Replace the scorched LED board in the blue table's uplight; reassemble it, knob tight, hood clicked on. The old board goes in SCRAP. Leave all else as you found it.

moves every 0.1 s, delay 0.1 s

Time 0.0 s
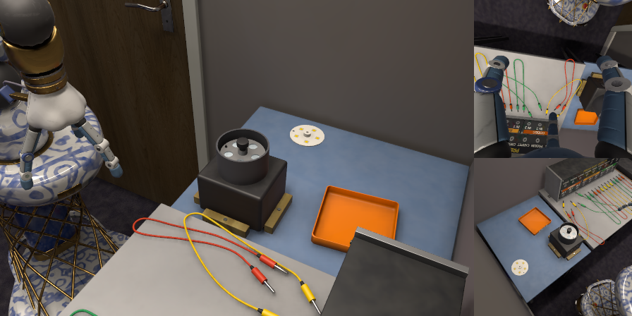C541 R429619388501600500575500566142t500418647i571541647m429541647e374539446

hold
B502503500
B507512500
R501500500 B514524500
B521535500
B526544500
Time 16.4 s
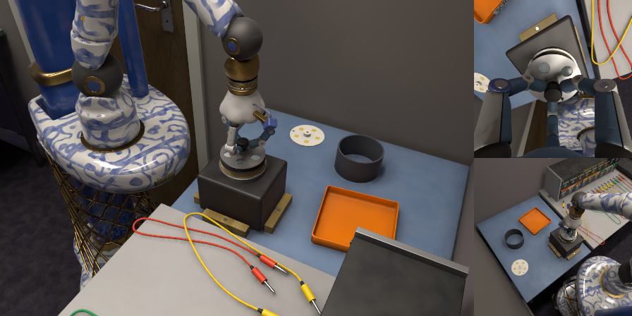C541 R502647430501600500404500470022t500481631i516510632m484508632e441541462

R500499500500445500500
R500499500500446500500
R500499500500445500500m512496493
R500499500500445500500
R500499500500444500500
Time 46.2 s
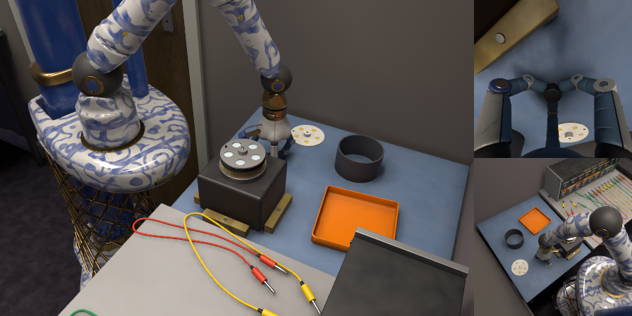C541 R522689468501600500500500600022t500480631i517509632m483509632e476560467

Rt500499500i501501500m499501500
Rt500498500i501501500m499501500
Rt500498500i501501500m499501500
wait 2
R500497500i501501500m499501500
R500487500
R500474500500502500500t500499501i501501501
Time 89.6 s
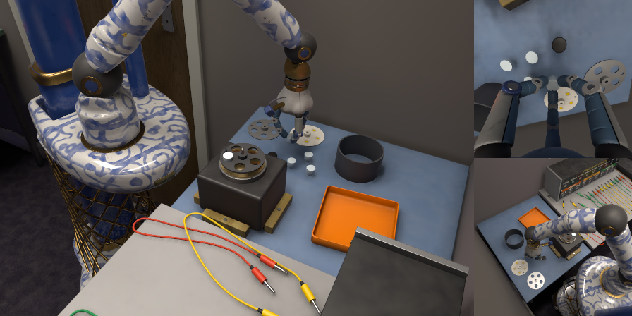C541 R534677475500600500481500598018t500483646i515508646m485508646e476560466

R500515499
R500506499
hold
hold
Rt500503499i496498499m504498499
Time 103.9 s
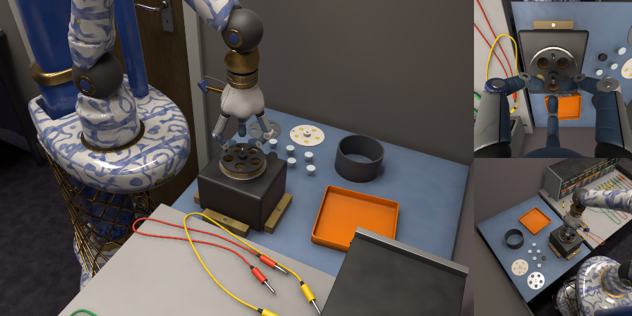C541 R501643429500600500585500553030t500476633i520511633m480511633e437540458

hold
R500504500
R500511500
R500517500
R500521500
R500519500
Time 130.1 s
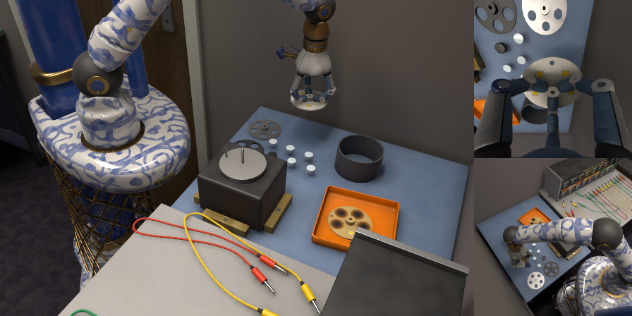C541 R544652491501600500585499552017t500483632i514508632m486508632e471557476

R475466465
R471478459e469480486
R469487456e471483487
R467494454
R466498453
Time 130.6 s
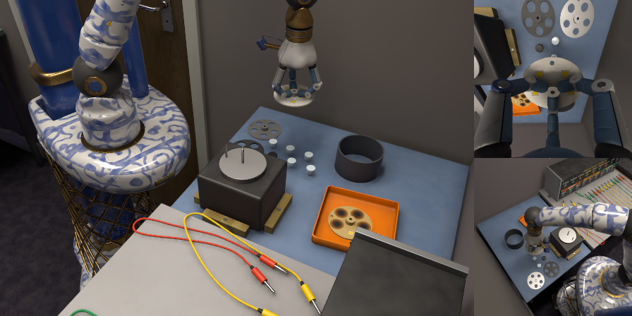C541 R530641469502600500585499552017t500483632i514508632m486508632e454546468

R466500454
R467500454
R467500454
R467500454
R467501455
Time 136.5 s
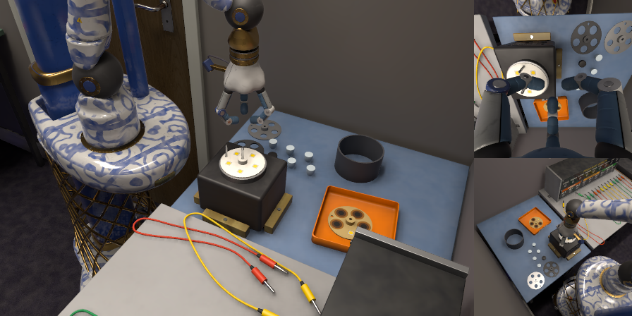C541 R503641453501600499586500551030t500477633i520511632m480511632e432539464

R503513552501499500500
R503526545
R502537536
R501547526e532508510
R501551517
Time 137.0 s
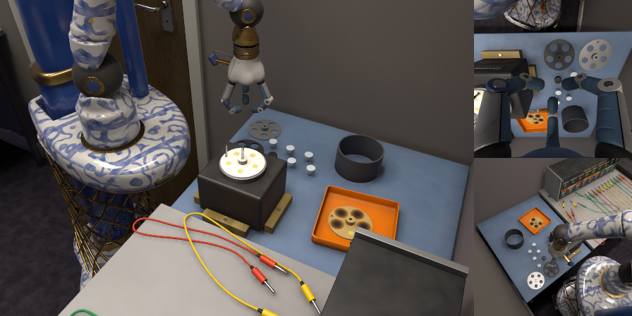C541 R504656475500600499586500552030t500477633i520511632m480511632e442541468

R500554509
R500552503
R499542500500499500500
R499530500
R499515500
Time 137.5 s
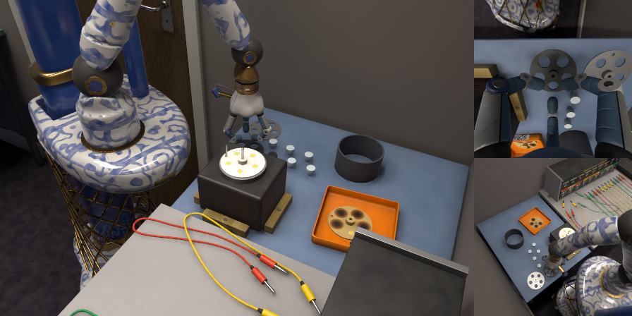C541 R504680478500600499585500552030t500477633i520511632m480511632e461549472

hold
hold
hold
R500510499500501500500
R500519499
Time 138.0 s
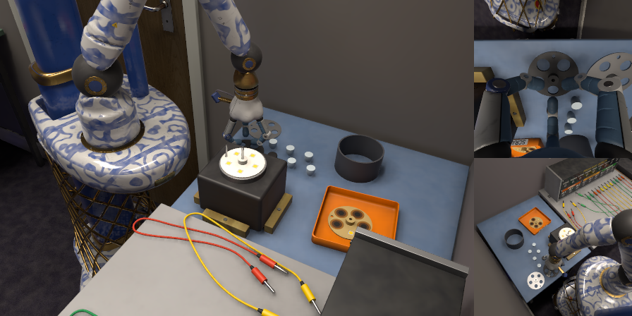C541 R504683478500600500585500552030t500477633i520511632m480511632e463550472

R500520500500501500500
R500514500
R499508500
hold
hold
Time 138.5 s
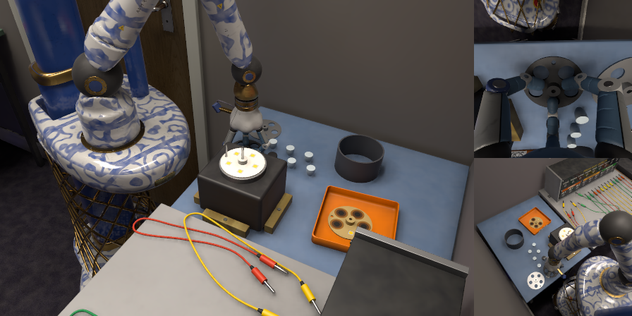C541 R504689478500600500586500551030t500477633i520511632m480511632e468554473

hold
Rt500505500i496498501m504498501
hold
Rt500505500i496498500m504498500
Rt500504500i495497500m505498500
Rt500504500i495497500m505498500
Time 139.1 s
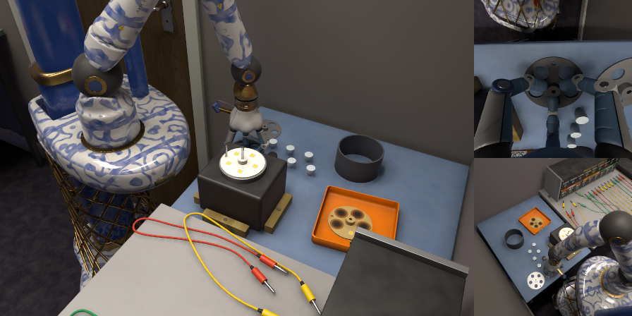C541 R504689478500600500586500551020t500483633i516509633m484509633e468554473

Rt500504500i495497500m505498500
Rt500500499i497499498m502499498
Rt500502497i495497495m505497495
Rt500504495i492496493m508496493
Ri493496495m507496495
Rt500504497
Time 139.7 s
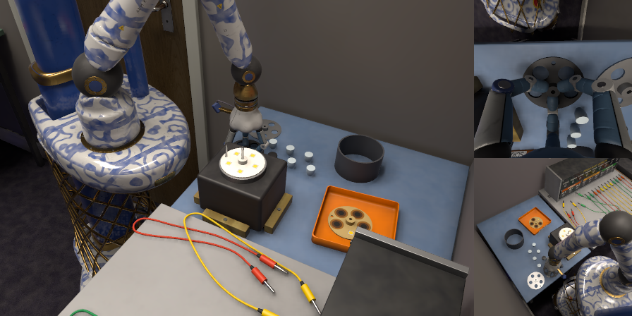C541 R504689478500600500586500551016t500484631i514508632m486508632e468554473

Rt500503498
hold
hold
R500490500
R500479500
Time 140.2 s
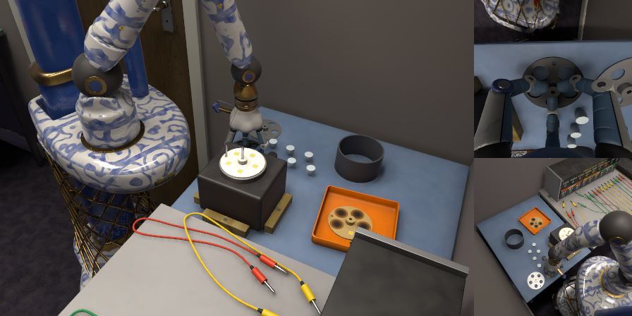C541 R504688478500600500586500551016t500484631i514508632m486507632e467553473

R500465500
R501455500
R500449498500499500500
R500447496
R500448491
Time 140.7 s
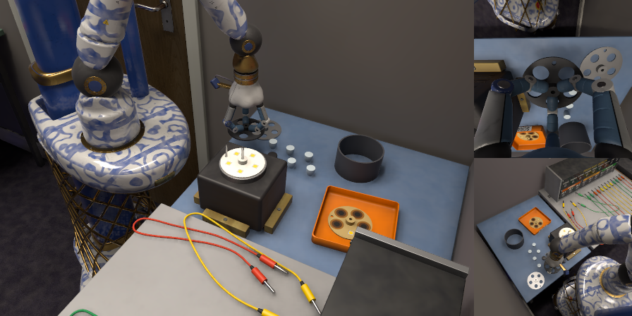C541 R504665477501600500585499552016t500484631i514508632m486507632e448543469

R500449486500499500500
R499455476
R498461467500499501500
R498474458500499501500
R498485452500499501500
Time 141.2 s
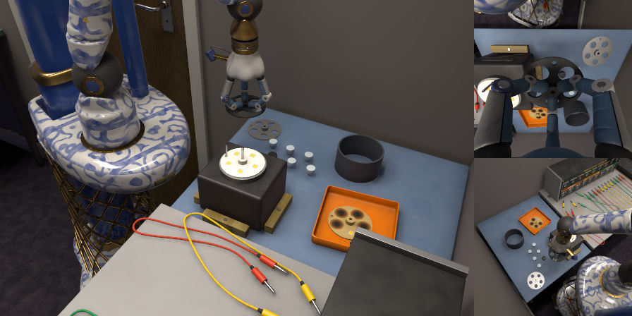C541 R503643463501600500584499554016t500484631i514508632m486507632e433539465

R497493448
R497498448500499500500
R497501448
R497504451499499500500
R497508463
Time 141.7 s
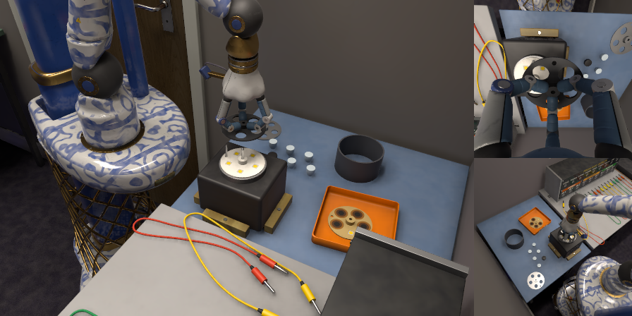C541 R502642436501600501583499555016t500484631i514508632m486507632e435540461

R498510477
R499507489
hold
R500500500
hold
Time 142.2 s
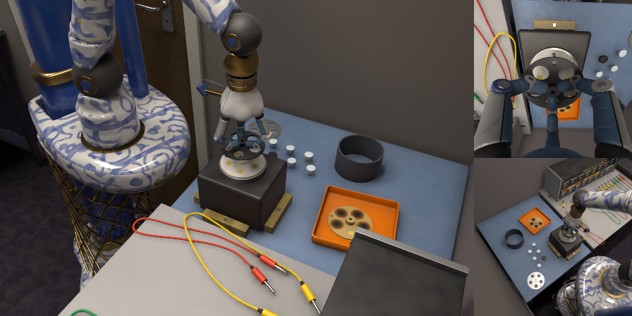C541 R501645429501600500583499555016t500484631i514508632m486507632e438540459

hold
R500500500500499500500
R500501500
R501504500
R500505500
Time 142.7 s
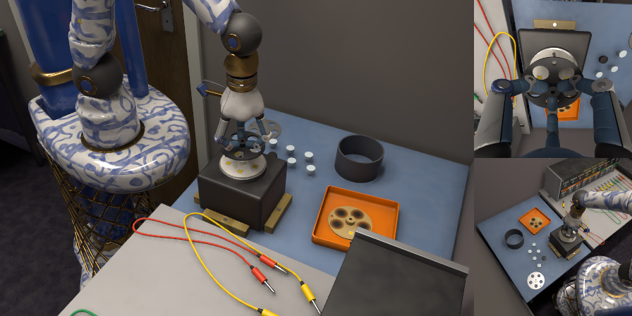C541 R502645429501600500583499556016t500484631i514508632m486507632e439540459

R500505500
R500505500
R500506500
R499506500
R499505500
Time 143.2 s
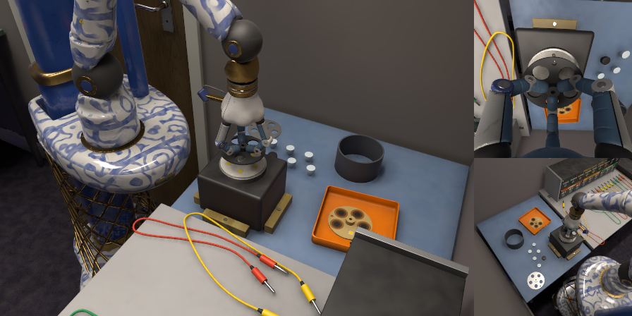C541 R501649429501600500583499556016t500484631i514508632m486507632e440541458

R500505500t500503499
R500506500
R500506500
R500505500
R500505500
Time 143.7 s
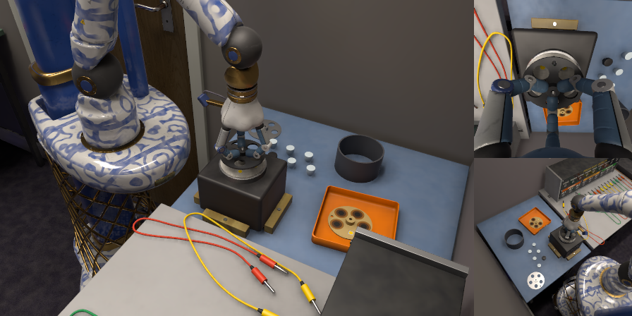C541 R502652429501600500583500556017t500483632i514507632m486507632e442541458

R500506500
R500506500
R499504500
R499502500
hold
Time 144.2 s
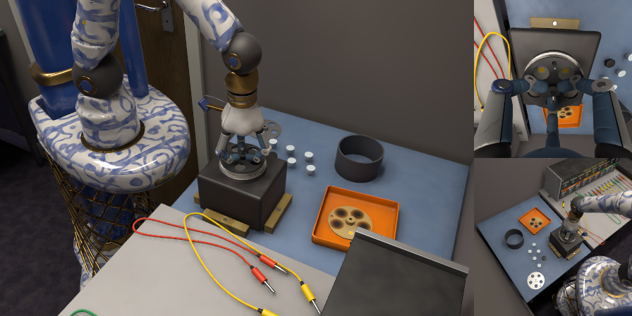C541 R501654430501600500583499556016t500484632i514507632m486507632e443542457

R500501500
hold
Rt500502500i496497498m504499498
Rt500501500i499500500m501500500
Rt500499500i501500500m499500500
Rt500498500i501501500m499501500
Rt500497500i502501500m498501500
Rt500497500i502502500m498502500
Rt500494500i505503500m495503500
Rt500494501i505504501m495504501
Rt500494501i506504501m495504501
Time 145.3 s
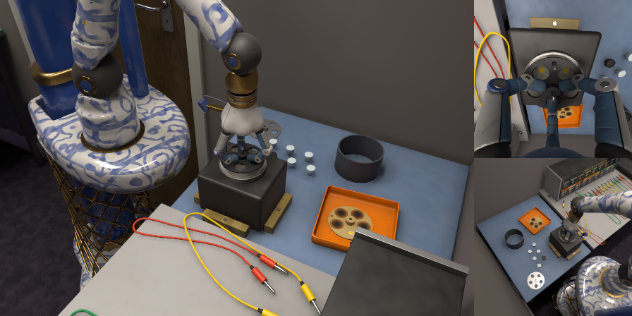C541 R501654430501600500583499556027t500478631i519510631m481510631e443542457

Rm496504501
R500498500t500497501i503503501m497503501
R500492500t500499502i502502502m498502502
R500484500t500501501i501501501m499501501
R500475500t500505499i497498499m503498499
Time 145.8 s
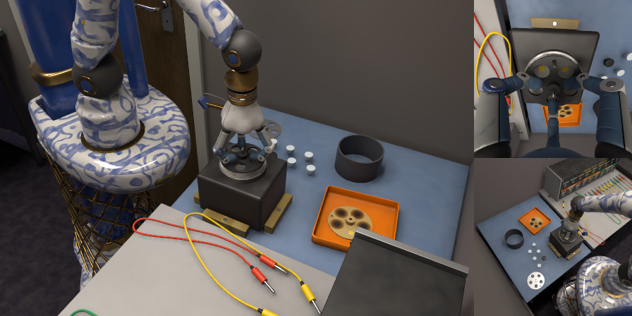C541 R501651430501600500583499556037t500474633i523514633m477514633e441541458

R501471500t500502499i499499499m501499499
R500476500t500502498i497498498m503497498
R500484500t500503498i495497497m505497497
R500492500t500505498i493496497m507496497
hold
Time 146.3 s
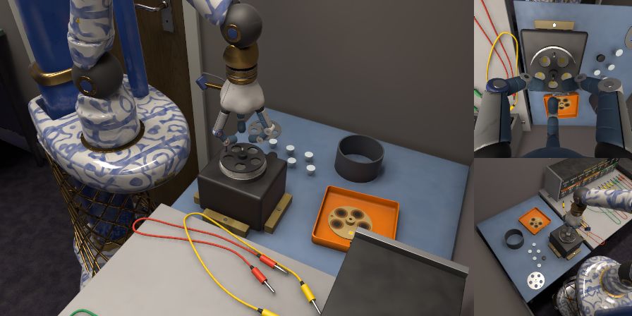C541 R501640430501600500583499556025t500479631i517510630m483510630e436540460

Rt500497502i503501503m497502503
hold
Rt500495503i506503504m494503504
Rt500490508i511506509m489506509
Rt500471515i528516516m472516516
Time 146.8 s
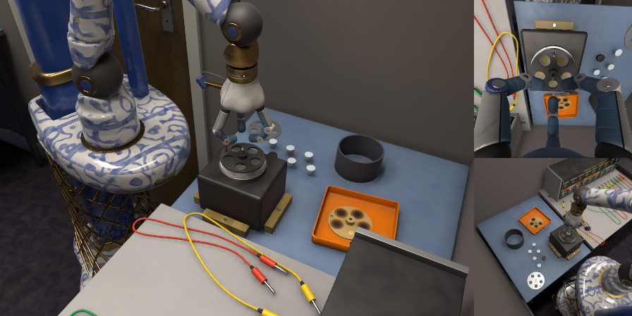C541 R501640430501600500583499556035t500475635i522513635m478513635e436540459

Rt500455514i538522514m462522514
Rt500454506i541524505m459524505
Rt500473500
Rt500485498
Rt500493498
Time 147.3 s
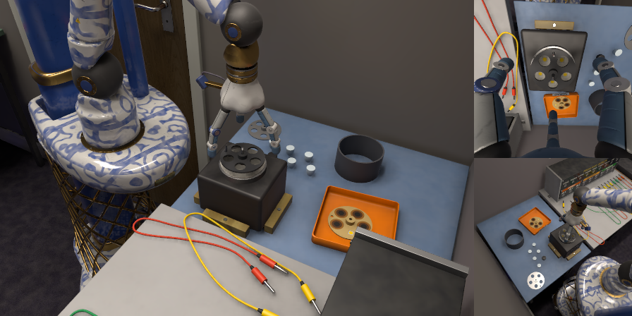C541 R501640430501600500583499556142t500422648i569540647m431540647e436540459

Rt500496499
Rt500497500i501501500
R501499502t500509500i496498500m503498500
R503497506500502500500t500513500i491495500m508495500
R506495513500504500500i490494500m510494500
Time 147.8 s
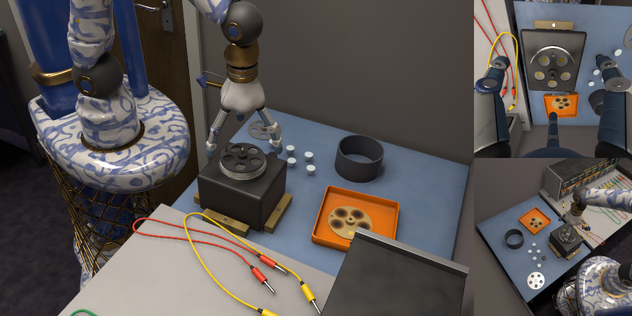C541 R502640431501600500584499555136t500426647i566538647m433539647e436540460

R509495523500506500500t500508499i491495499m509495499
R513497532500508500500t500506500i491495500m509495500
R515499537500509500500t500505500i490494500m509495500
R516500538500509500500t500505500i490494500m510494500
R516500538501509500500t500506500i490494500m510494500
